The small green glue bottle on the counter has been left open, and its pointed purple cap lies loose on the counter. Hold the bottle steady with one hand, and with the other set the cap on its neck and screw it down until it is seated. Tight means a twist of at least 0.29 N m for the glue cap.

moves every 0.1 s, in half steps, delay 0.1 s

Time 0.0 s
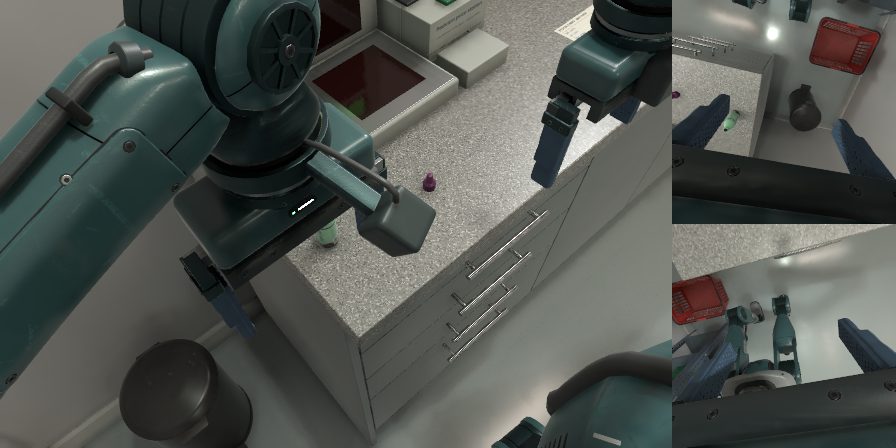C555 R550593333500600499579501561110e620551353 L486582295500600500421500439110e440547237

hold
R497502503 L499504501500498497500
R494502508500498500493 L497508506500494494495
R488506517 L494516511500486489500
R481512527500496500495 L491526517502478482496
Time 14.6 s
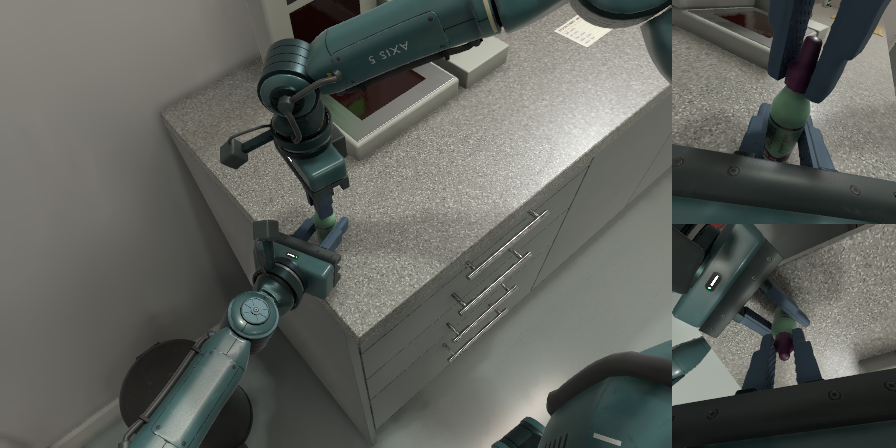C555 R480633352500600500462500592019e548552341 L483646357545526586589500454029e434613241

hold
hold
R501500501500500500510
R501500501500500500509
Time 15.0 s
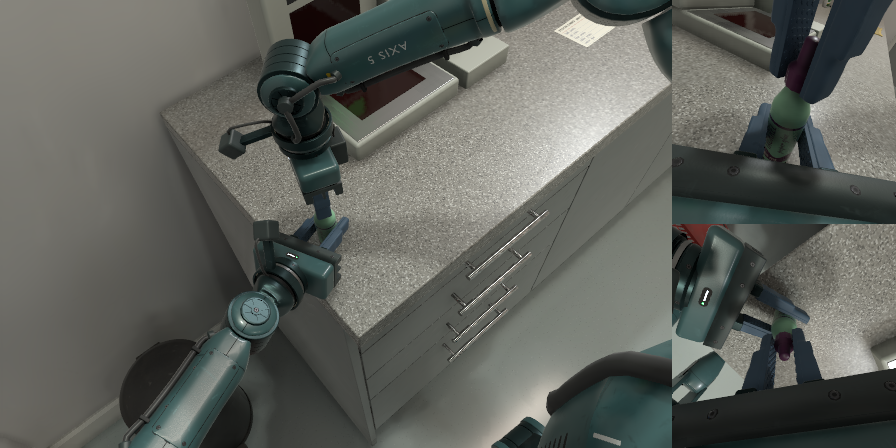C555 R480633352500600500469500595020e548552341 L483646357545526586589500454029e434614241

hold
hold
hold
R499500499500486500500
R499500499500466500500e504514513
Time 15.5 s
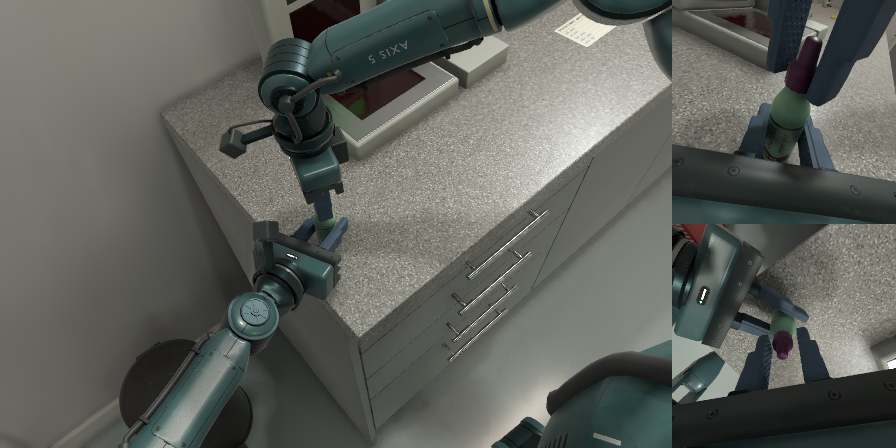C555 R480633353500600500468500595028e548552341 L483646357544526586589500454029e434614241

R500500500500440500500
R500500500499416499500e514534531
R501500499499402499500
R501502501500398500500
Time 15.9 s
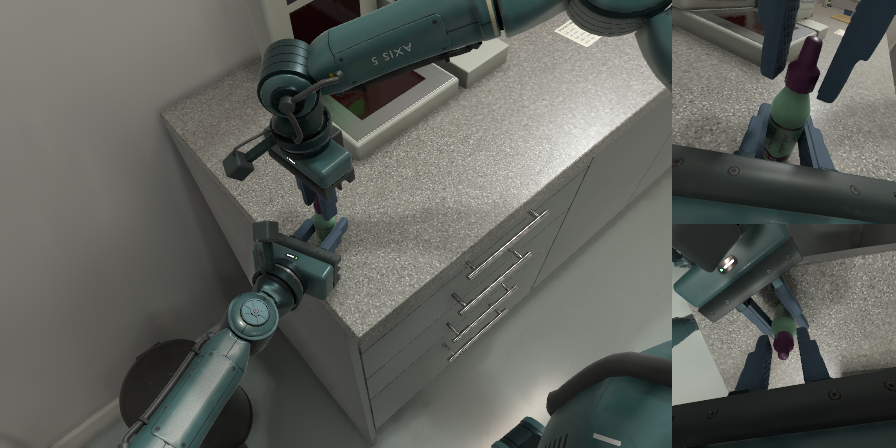C555 R480633352501600499420501560028e551558347 L483646357544526586589500454029e434613241

R501500499500410500500
R501500499499432501472
R500500500499460501500
hold
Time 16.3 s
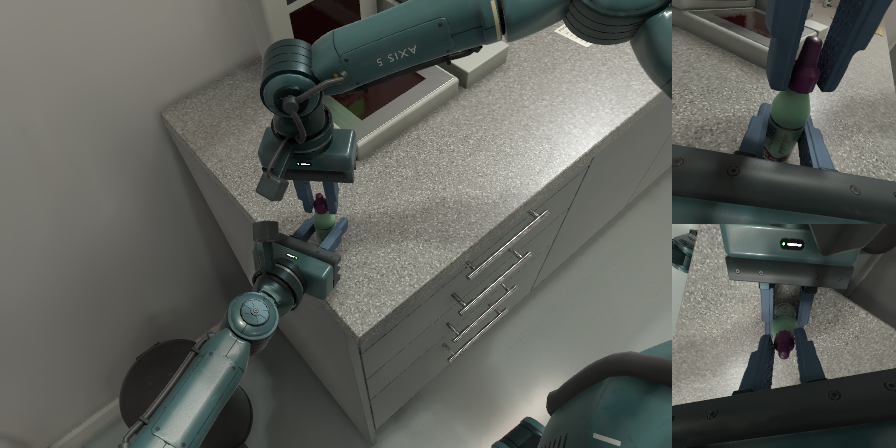C555 R480634352500600499401500514021e552560349 L483646357544526586589500454029e434614241

R500500500500500500500
R500500500500504500500
R500500500500514500500
R500500500501528499500
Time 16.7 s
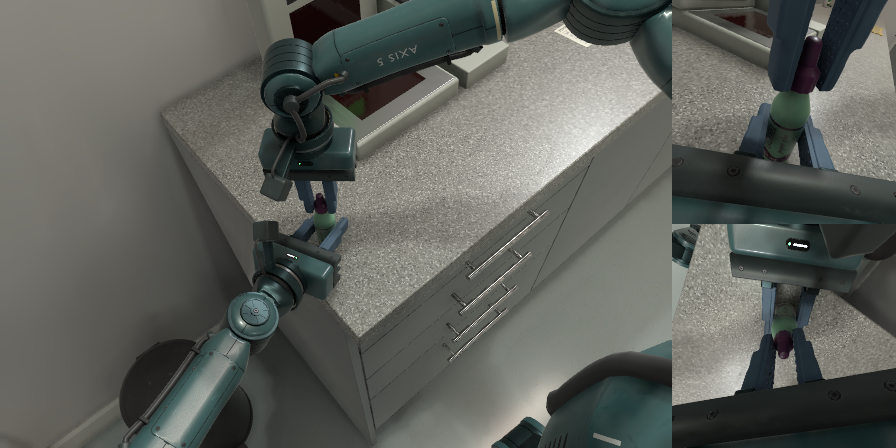C555 R480634352500600499401500516020e552560349 L483646357544526586589500454029e434613241

R500500500501544499500
R499500501500560500500
R499500501500570500500
R499500501501572499500
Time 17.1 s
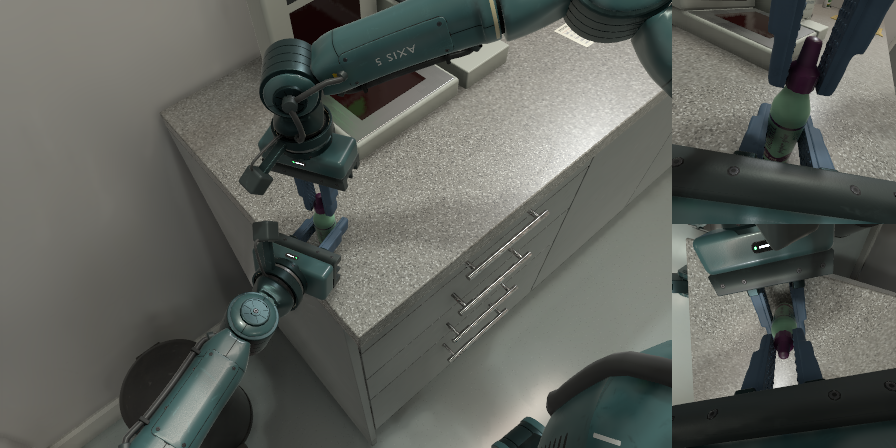C555 R480634352500600499413501549020e551559348 L483646357544526586589500454029e434614241

R500500500501562499500
R500500500501550501500
R500500500501532501500
R497500500500514500500
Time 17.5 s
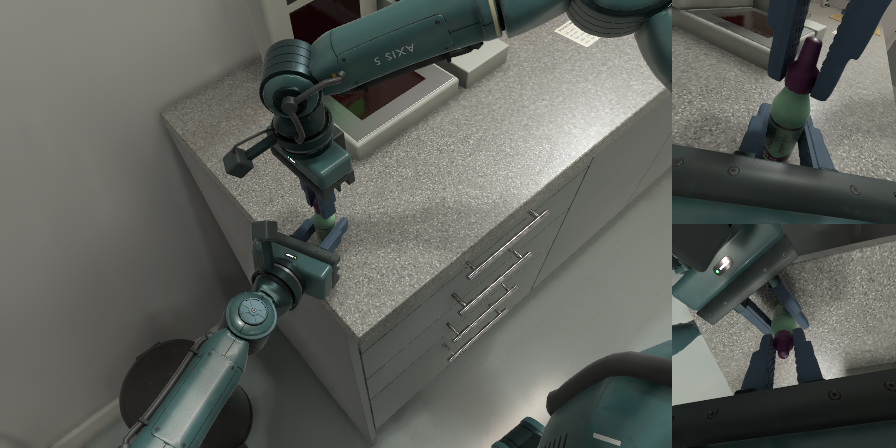C555 R480634352500600500441500580020e551557346 L483646357545526585588500453029e434614240

R497500500
hold
hold
R499500501500514500500
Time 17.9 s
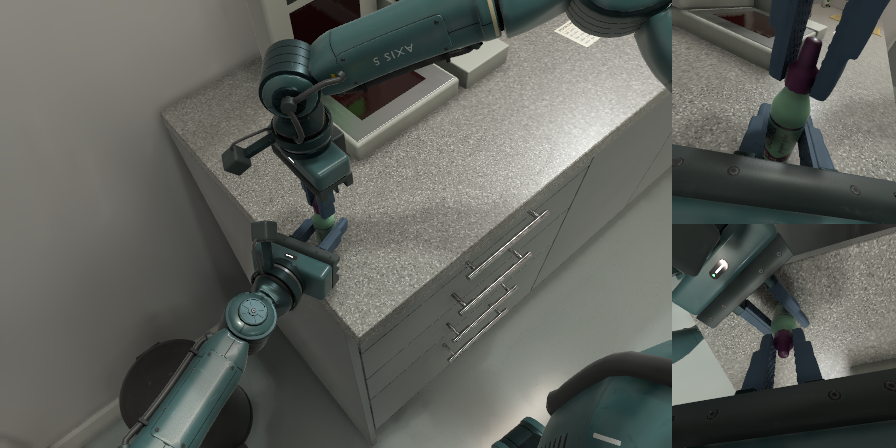C555 R480634352500600500442500581019e550557346 L483646357545526585588500453029e434614240

R499500501500534500500
R497500500500536500500
hold
hold
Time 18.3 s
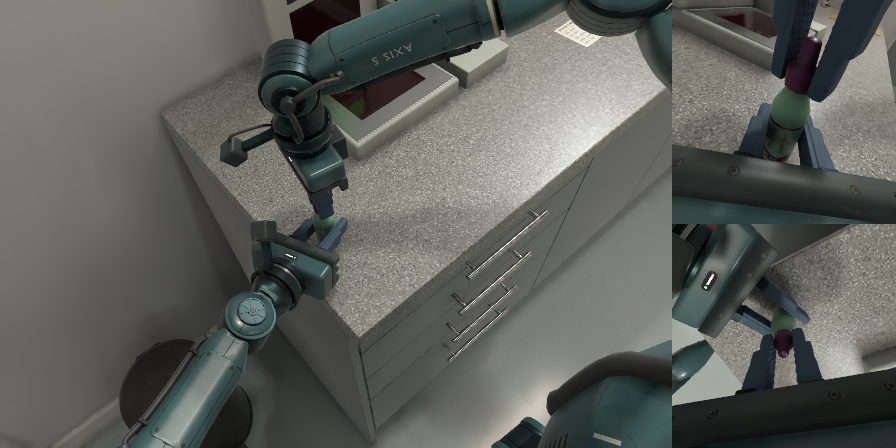C555 R480634352501600500457501590019e550556345 L483646357546526585588499453029e434614240

R500500500500500500500
hold
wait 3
R500500500500500500500
hold
